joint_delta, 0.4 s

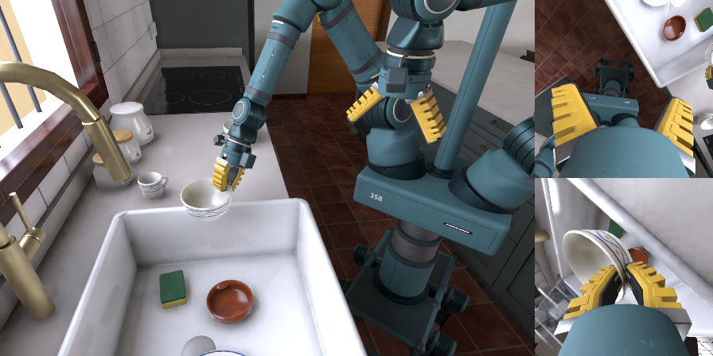R joints 25 17 -11 123 70 5 -14, 481 -428 276, 52 -3 -85, -85 6 -53, 3. L joints -38 26 0 87 -16 80 44, 462 -51 538, 0 0 -100, 0 -100 0, 87. Torso joints 151. Camera 963 77 760, -66 -50 -55, -61 79 1

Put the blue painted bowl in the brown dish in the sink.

R688524741504528417454497 L500500500502500498500501 T501
